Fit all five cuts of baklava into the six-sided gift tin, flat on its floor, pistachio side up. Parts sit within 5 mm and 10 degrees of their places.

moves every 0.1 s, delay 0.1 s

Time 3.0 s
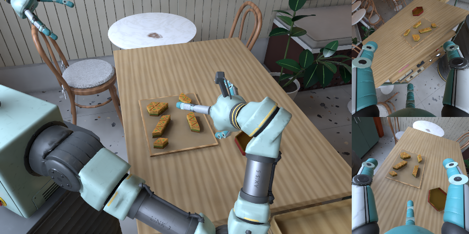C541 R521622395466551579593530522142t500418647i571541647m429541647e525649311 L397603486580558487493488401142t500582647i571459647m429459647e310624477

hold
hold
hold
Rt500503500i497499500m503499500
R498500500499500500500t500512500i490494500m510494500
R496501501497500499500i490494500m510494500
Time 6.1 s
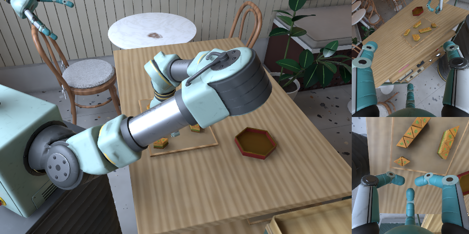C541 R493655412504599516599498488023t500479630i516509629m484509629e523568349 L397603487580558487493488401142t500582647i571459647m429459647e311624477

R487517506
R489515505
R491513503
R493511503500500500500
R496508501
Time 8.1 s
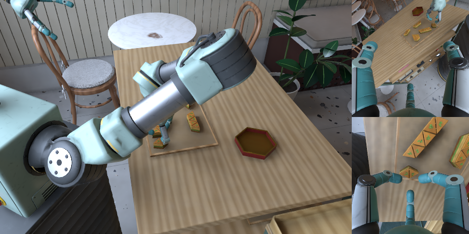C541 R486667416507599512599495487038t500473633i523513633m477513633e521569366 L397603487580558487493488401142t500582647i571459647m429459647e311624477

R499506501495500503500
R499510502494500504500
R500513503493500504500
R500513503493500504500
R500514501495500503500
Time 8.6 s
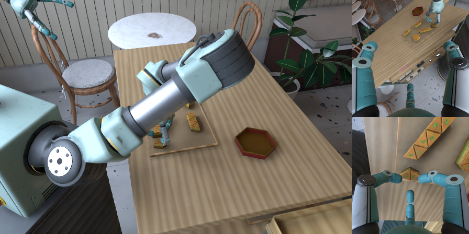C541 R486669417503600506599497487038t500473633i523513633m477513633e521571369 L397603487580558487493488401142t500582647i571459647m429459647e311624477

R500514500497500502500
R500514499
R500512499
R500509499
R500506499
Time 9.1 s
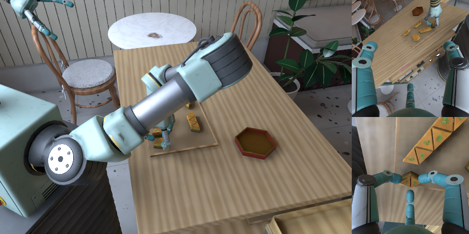C541 R486676417500600500599500487038t500473633i523513633m477513633e522575374 L397603486580558487493488401142t500582647i571459647m429459647e310624477

hold
hold
hold
Rt500505500i496498500m504498500
Rt500506500
Ri496498500m504497500
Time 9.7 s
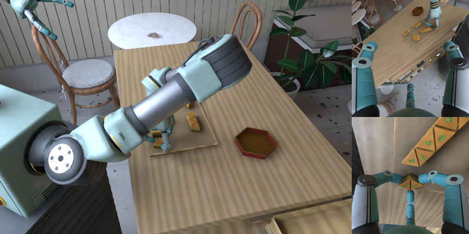C541 R486678417500600500599500487038t500473633i523513633m477513633e522576375 L397603487580558487493488401142t500582647i571459647m429459647e310624477

Rt500503500i496497500m504497500
Rt500499499i498499499m502499499
Rt500501498i496498497m504498497
hold
Ri497499498
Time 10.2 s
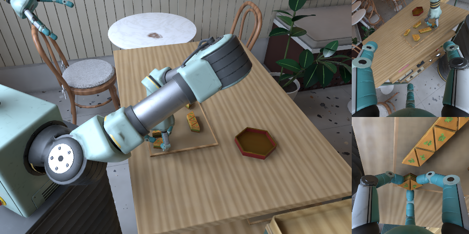C541 R486678417500600500599500487029t500477632i520511632m480511632e522576375 L397603487580558487493488401142t500582647i571459647m429459647e310624477

hold
hold
R500496499e501502499
R500493499e501500497
R502487498500501500500e501496493
R506482498500503500500e501493488
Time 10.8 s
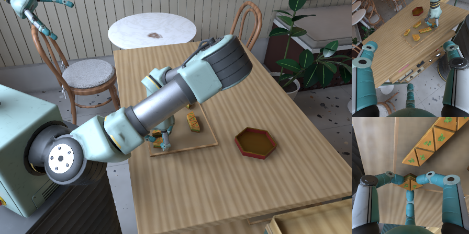C541 R486677418500600500599500487029t500477632i520511632m480511632e523576374 L397603487580558487493488401142t500582647i571459647m429459647e311624477

R519479497500509500500
R535479496500517500500
R553481494500525500500
R567483493500531500500
R575489493500535500500
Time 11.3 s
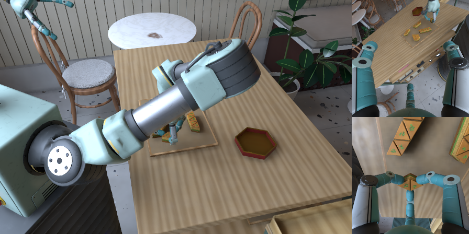C541 R493670417500600500597500475029t500477632i520511632m480511632e525573363 L397603487581558487493488401142t500582647i571459647m429459647e310624477

R577494492500537500500e511515469
R578499492500538499500e510517478
R578501493500537499500e509517485
R578505493500537499500
R576509493500536499500
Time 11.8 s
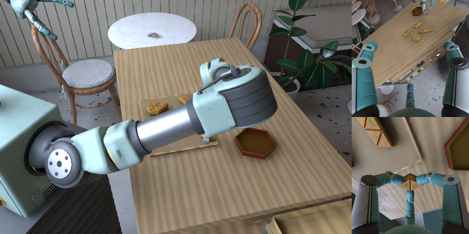C541 R529667414499600501567501426029t500477632i520511632m480511632e529579349 L397603486580558487493488401142t500582647i571459647m429459647e311624477

R568512493500533499500
R558512494500528499500
R539510495500519499500
R522507497500511499500
R509503499
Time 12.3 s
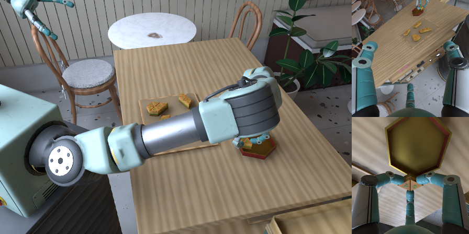C541 R556672412499600501527501404029t500477632i520511632m480511632e532586350 L397603486580558487493488401142t500582647i571459647m429459647e310624477

hold
hold
hold
Rt500501500i497498498m502498499
hold
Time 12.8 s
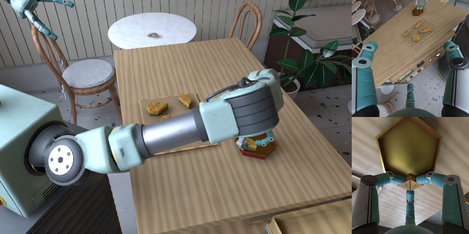C541 R559673412500600501524501403029t500477632i520511632m480511632e532587351 L397603486580558487493488401142t500582647i571459647m429459647e310624477

R498498499
hold
R498498499
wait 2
R499498500
hold
R499500501500499501500
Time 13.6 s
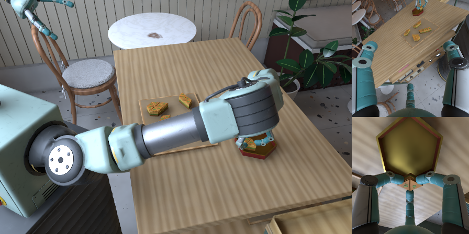C541 R559673412500600501524501403029t500477632i520510632m480510632e532587351 L397603486580558487493488401142t500582647i571459647m429459647e310624477

R499502501501499501500
R499505501
R499506500
R498507499
R498507498
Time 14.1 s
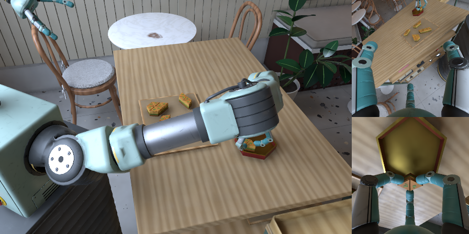C541 R558675412499600501525502403029t500477632i520510632m480510632e533588352 L397603486580558487493488401142t500582647i571459647m429459647e310624477

R498508498
R498508498
R498506498
R499503499
R499501499
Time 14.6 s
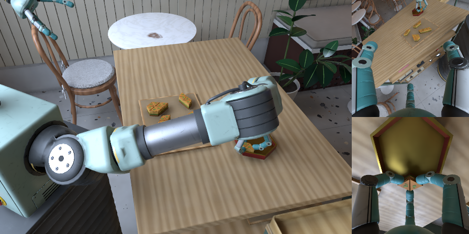C541 R558679412499600501525502403029t500477632i520510632m480510632e533589352 L397603486580558487493488401142t500582647i571459647m429459647e310624477

hold
hold
Ri498499499m502499499
Rt500501500i499500500m501500500
Rt500499500i501500500m499500500
Rt500497500i502501500m498501500
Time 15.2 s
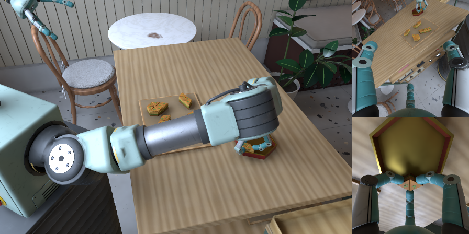C541 R558679412499600502525502403029t500477632i520510632m480510632e533590352 L397603486580558487493488401142t500582647i571459647m429459647e310624477

hold
hold
R499498499i501501500m499501500
R499494499
R499490499t500497500i503503500m497503500
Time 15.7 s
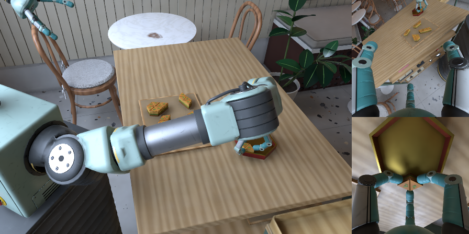C541 R558679412499600502525502403034t500474632i522511632m478512632e533590352 L397603486580558487493488401142t500582647i571459647m429459647e310624477

R499482499t500492504i510507507m490507507
R499477500t500489508i511507508
R495472501502500499500i508505506m492505506e497490495
R490471504504501499500e497491490
R477472511508503498500t500497502e497491484
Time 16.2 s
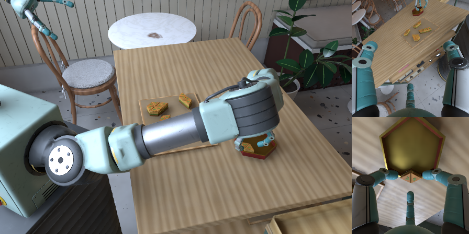C541 R557671412500600503525503403058t500463640i532519639m468519639e532586350 L397603486580558487493488401142t500582647i571459647m429459647e310624477

R464475519512505497500e497491484
R449481529515507496500t500500499e497492489
R439488535516508496500e497493499
R432494539516509497500e497492511
R429497541515509498500e495489525
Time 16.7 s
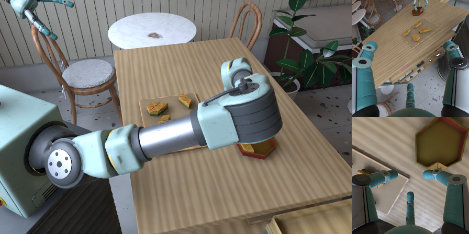C541 R540663423506598521517520403060t500462640i533519639m467519640e531583344 L397603486580558487493488401142t500582647i571459647m429459647e310624477

R427499542512509500500e492487540
R427499542508509502500e488485553
R428500542504509503500e483485564
R428501542503509504500e478487569
R429503542502509504500e473491571
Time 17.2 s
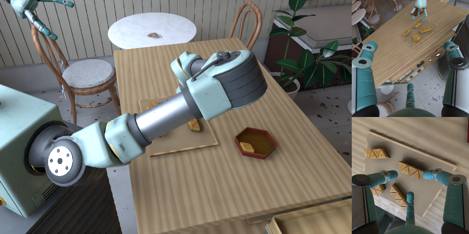C541 R509663442510594532504532405060t500462640i533519639m467519640e527576361 L397603486580558487493488401142t500582647i571459647m429459647e311624477

R431504540502509504500e471499569
R438505537501508503500e482520560
R447505531501507503500e497544548
R465504520e505547531
R482501510501503502500e505533517
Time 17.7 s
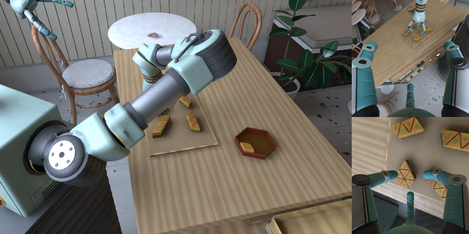C541 R482665459510594532492533406060t500462640i533519639m467519640e518579388 L397603487581558487493488401142t500582647i571459647m429459647e310624477

Re503516506
hold
hold
hold
hold
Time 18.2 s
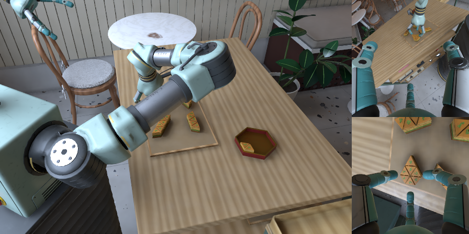C541 R479666460509594533490534406060t500462640i533519639m467519640e519587392 L397603486581558487493488401142t500582647i571459647m429459647e310624477

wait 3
R501499498
hold
hold
R501499498 B500500501
R502499497 B500500503
R504499495500501500500 B500500505
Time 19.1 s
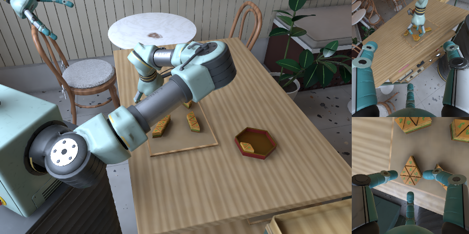C541 R480666460509594533490534406060t500462640i533519639m467519640e520588392 L397603487581558487493488401142t500582647i571459647m429459647e310624477

R506499493500502500500 B500500508
R509499491500503500500 B500500511
R511499489500503500500 B500500514
R513499488500504500500 B500500516
R514499486500504500500 B500500518
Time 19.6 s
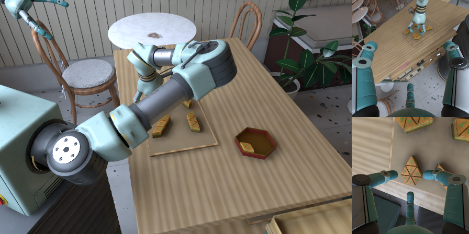C541 R479666461509594533490534406060t500462640i533519639m467519640e520587393 L392603487581558490497488401142t500582647i571459647m429459647e307624474

R515499485500505500500 B500500519
R516499484500505500500 B500500521
R518499483500505500500e512505483 B500500522
R519499482500505500500 B500500523
R519498481500505500500 B500500524
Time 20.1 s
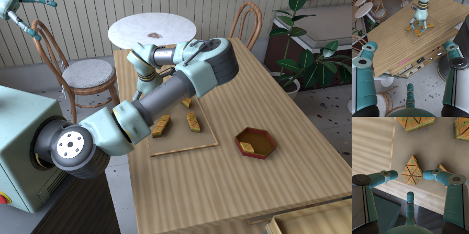C541 R479666461508594533491534406060t500462640i533519639m467519640e522587396 L383603486581558496504488401142t500582647i571459647m429459647e299624467

R519499481500506500500 B500500524
R519499482500506499500 B500500524
R519499482500506499500 B500500523
R518499483500505500500 B500500523
R517498484500505500500 B500500521
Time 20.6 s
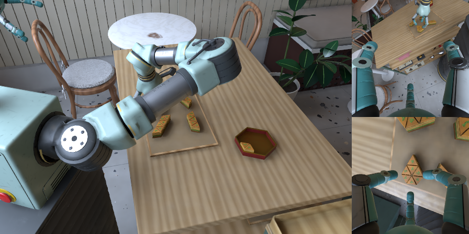C541 R478666461509594533491534406060t500462640i533519639m467519640e524588398 L372603485581558503513488402142t500582647i571459647m429459647e290624459

R516499485500505500500 B500500520
R515499486500505500500 B500500518
R513499487500504500500 B500500516
R511499489500503500500 B500500513
R509499491500502500500 B500500511
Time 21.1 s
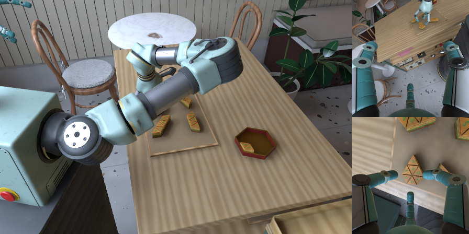C541 R478666461509594533491534406060t500462640i533519639m467519640e526589400 L364603483581558509519488403142t500582647i571459647m429459647e283624451

R507499493500502500500e505507494 B500500508
R505499495e503504496 B500500505
R503499496e502503498
hold
hold
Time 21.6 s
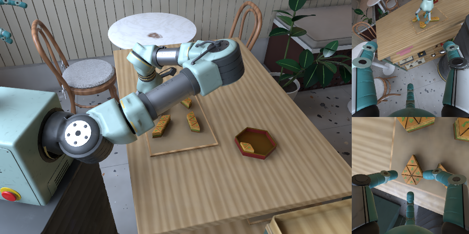C541 R479666461509594533491534406060t500462640i533519639m467519640e527590400 L361603482581558510521488403142t500582647i571459647m429459647e281624449

hold
R500500500496500501500
R500502501492500502500e493494509
R500506503487500503500e488489515
R500509505483501505500e483486521
R500511506481501505500e481489525
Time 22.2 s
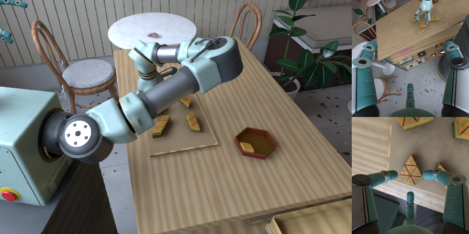C541 R479667461507596526490526404060t500462640i533519639m467519640e525589402 L361603482581558510521488403142t500582647i571459647m429459647e281624449

R500512506481501505500e482496527
R500513504485500504500
R500513502491500503500
R500513500496500502500
R500512499
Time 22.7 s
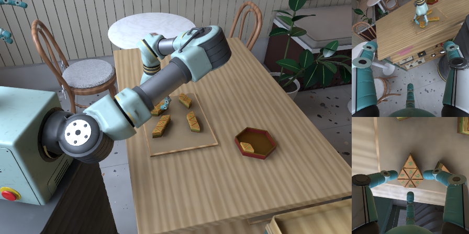C541 R479672463501600502489503401060t500462640i533519639m467519640e519587411 L361603483581558510521488403142t500582647i571459647m429459647e281624449

R500509499
R500506499
hold
R500501499
hold
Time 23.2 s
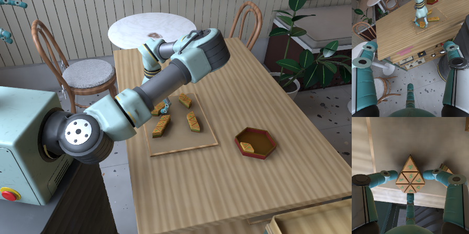C541 R479677463500600500488500401060t500462640i533519639m467519640e519589412 L361603482581558510521488403142t500582647i571459647m429459647e281624449

Rt500502498i496498495m504498495
Rt500505494i496497494m504497494
Ri496498494m504497494
Rt500503498i499500500m501500500
R500498499t500500503i496498500m504498500
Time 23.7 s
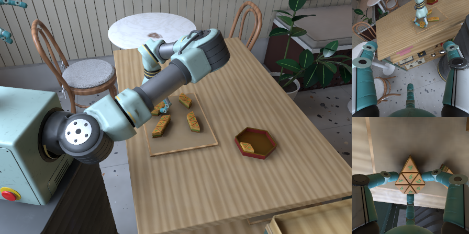C541 R479677463500600500489500401053t500465635i530517634m470517635e519589412 L361603482581558510521488403142t500582647i571459647m429459647e281624449

Rt500501503i495497500m506497500
Rt500502502
Rt500505498i494497497m506497497
hold
hold
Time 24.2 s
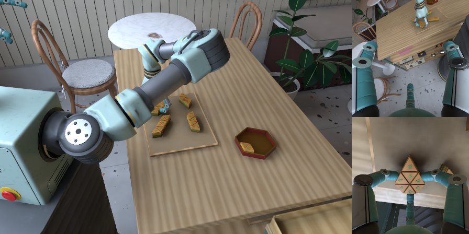C541 R479677463500600500488500401052t500464639i529516635m471517636e519589412 L361603482581558510521488403142t500582647i571459647m429459647e281624449

Rm505497498
hold
R499498499i495497498
hold
hold
R500495499
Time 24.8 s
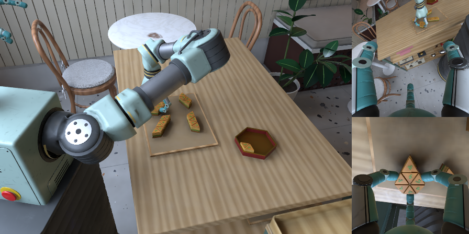C541 R478677463500600500488500401052t500465637i529516635m471516635e519589412 L361603482581558510521488403142t500582647i571459647m429459647e281624449

R500491499
R502484498500499500500
R506480496500498500500
R517477489500495500500
R530477482500492500500
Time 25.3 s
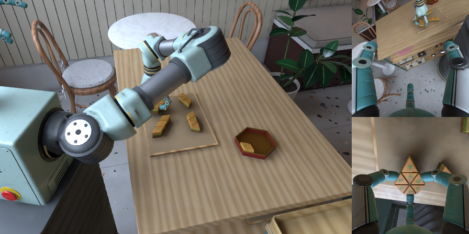C541 R479674463500600500489500401052t500465637i529516635m471516635e519587411 L361603482581558510521488403142t500582647i571459647m429459647e281624449

R546480473500488500500e524498456
R558485466500484500500e528505447
R568491461500481500500e530512439
R573496459500480500500e527517438
R575498457500479500500e524523437
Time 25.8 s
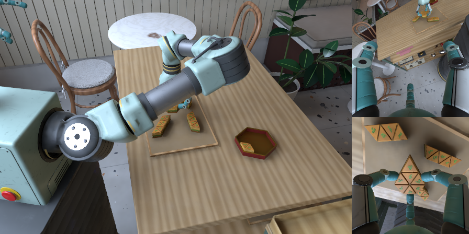C541 R495666454499600501505501400052t500465637i529516635m471516635e529586391 L361603482581558510521488403142t500582647i571459647m429459647e281624449

R575499457500479499500
R575499457500478499500
R576499457500479499500
R576499457500479499500e508540456
R576499457499479499500
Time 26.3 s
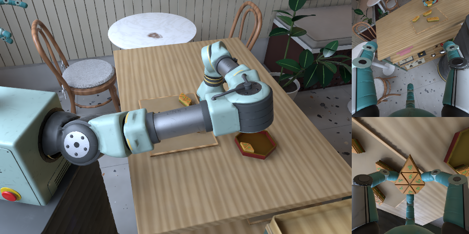C541 R530666435498600502538502408052t500465637i529516635m471516635e538599363 L361603482581558510521488403142t500582647i571459647m429459647e281624449

R573502458499479499500
R568505460499480499500e500555482
R557508465500483499500e499544490
R546509470499487499500e498527494
R530507478499492498500e499510496
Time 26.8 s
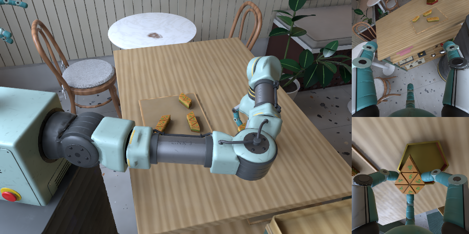C541 R558667420498600502562503422052t500465637i529516635m471516635e539621352 L362603482581558510521488403142t500582647i571459647m429459647e281624449

R517504487499495498500e500501499
R507500493e500499500
Re500497500
hold
hold
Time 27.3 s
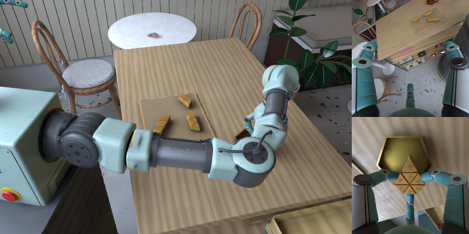C541 R569670413498600501570502429052t500465637i529516635m471516635e539625351 L361603482581558510521488403142t500582647i571459647m429459647e281624449

hold
R498498498
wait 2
R499498498
R499499497500501500500
R500500497
R499502497
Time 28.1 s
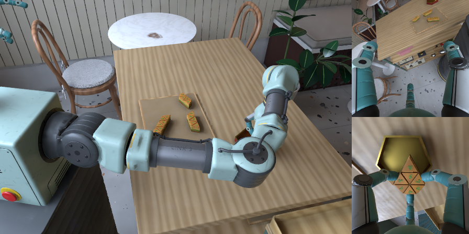C541 R569670413499600501569502428052t500465637i529516635m471516635e539624350 L362603482581558510521488403142t500582647i571459647m429459647e281624449

R499505497
R499507498
R499508498
R498508498
R498508497
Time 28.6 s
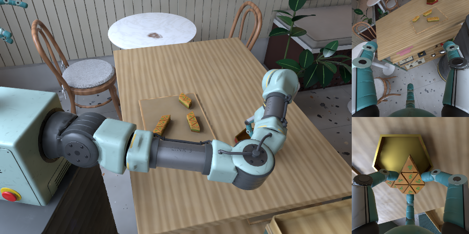C541 R570674413499600501569502428052t500465637i529516635m471516635e539626350 L362603482581558510521488403142t500582647i571459647m429459647e281624449

R498509497
R498508497
R498507497
R498504497t500505498i496498499m504498499
hold
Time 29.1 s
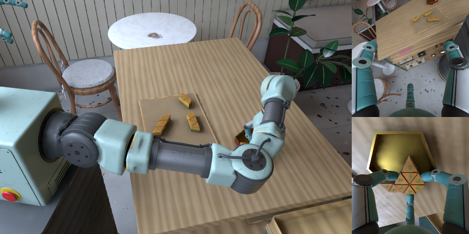C541 R569678412499600501569502428052t500465637i529516635m471516635e538629349 L362603482581558510521488403142t500582647i571459647m429459647e281624449

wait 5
R498498498
hold
hold
R498498498
hold
hold
Rt500502499i498498499m502499499
R498497499t500499500i499500500m500499500
R498496499t500499501i501501502m499501502
R498495499t500498503i502501503m498501503
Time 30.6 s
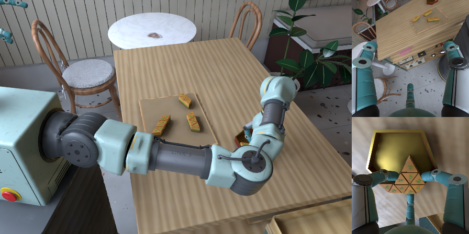C541 R569679412499600501569502428053t500465637i530517635m471517635e538630349 L362603482581558510521488403142t500582647i571459647m429459647e281624449

R499493498
R499490498
R499485498t500500499
R498481499500501499500t500500499i500501501
R491478503501504498500
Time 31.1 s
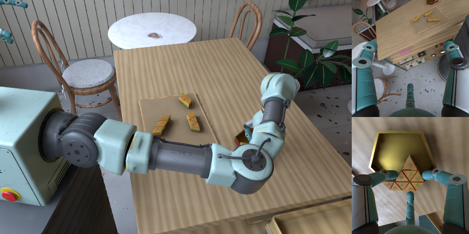C541 R569676412499600501569502428057t500463640i532518638m468518638e538628349 L362603482581558510521488403142t500582647i571459647m429459647e281624449

R481477508504509497500
R463477519508519495500
R447480528511528494500
R434486536514535493500
R429494538516538495500t500502497i497498495m503498495
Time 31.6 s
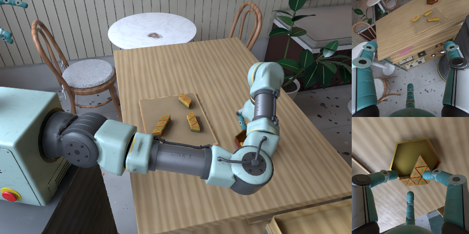C541 R559667418505600508555504416057t500463639i532519639m468518638e538630349 L362603482581558510521488403142t500582647i571459647m429459647e281624449

R431499537516536497500t500505493i496497494m504498494
R437502535515533499500t500505494e501507526
R443503532513530501500
R448504530511528504500
R450503529509526506500t500499504i497499499m503498499
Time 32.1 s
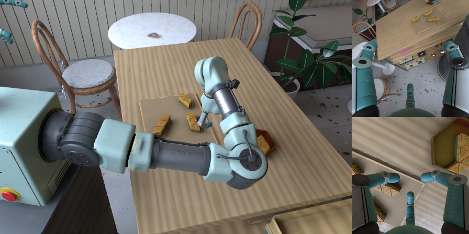C541 R534666433518596521512520403048t500468633i528516633m472516633e538635357 L361603482581558510521488403142t500582647i571459647m429459647e281624449

R456502526507523506500t500498503i500500499m500499500
R465502521505518505500t500501500i499500500
R477501513503512503500t500502497i501500500m499501501
R488500506
R495499501
